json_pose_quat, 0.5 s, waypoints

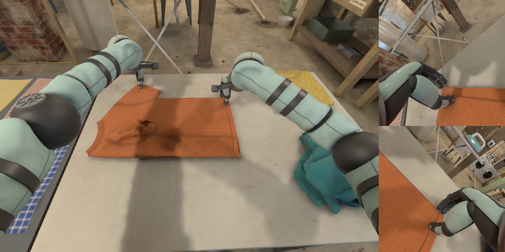R 689 -161 13, 0 0 -100, 100 0 0, 29, tips 13 19 104, 18 60 105, 3 61 106. L 792 150 13, 0 0 -100, -99 -17 0, 28, tips 13 -19 104, 18 -60 106, 3 -60 105. Base. Head -3 35. Camera 218 -5 442, 63 -4 -78, -5 -100 1
{"right": {"position": [0.689, -0.161, 0.013], "rotation": [0.000, -0.708, -0.707, -0.001], "gripper": 0.029, "thumb": [0.013, 0.019, 0.104], "index": [0.018, 0.060, 0.105], "middle": [0.003, 0.061, 0.106]}, "left": {"position": [0.792, 0.150, 0.013], "rotation": [0.001, -0.764, 0.645, 0.000], "gripper": 0.028, "thumb": [0.013, -0.019, 0.104], "index": [0.018, -0.060, 0.106], "middle": [0.003, -0.060, 0.105]}, "base": [0.000, 0.000, 0.000], "head": [-0.052, 0.618]}

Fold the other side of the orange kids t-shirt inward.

{"right": {"position": [0.685, -0.161, 0.011], "rotation": [-0.001, -0.708, -0.707, -0.001], "gripper": 0.014, "thumb": [0.013, 0.026, 0.105], "index": [0.018, 0.051, 0.105], "middle": [0.004, 0.051, 0.106]}, "left": {"position": [0.787, 0.149, 0.010], "gripper": 0.013, "thumb": [0.013, -0.026, 0.104], "index": [0.018, -0.050, 0.106], "middle": [0.003, -0.052, 0.105]}}
